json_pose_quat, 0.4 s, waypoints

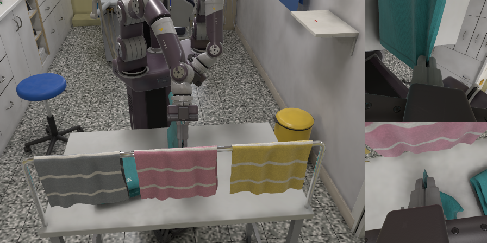R 562 -290 1011, 45 -32 -84, -51 -86 6, 5. L 270 -113 1006, -23 -65 -73, -37 -63 68, 4. Base. Camera 1277 -783 1696, -68 47 -57, 57 82 -1
{"right": {"position": [0.562, -0.290, 1.011], "rotation": [0.101, 0.926, -0.246, 0.268], "gripper": 0.005}, "left": {"position": [0.270, -0.113, 1.006], "rotation": [0.367, 0.903, -0.220, -0.040], "gripper": 0.004}, "base": [0.000, 0.000, 0.000]}

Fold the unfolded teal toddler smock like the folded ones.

{"right": {"position": [0.583, -0.251, 0.968], "rotation": [0.127, 0.925, -0.232, 0.273], "gripper": 0.006}, "left": {"position": [0.292, -0.075, 0.964], "rotation": [0.357, 0.906, -0.222, -0.039], "gripper": 0.000}}
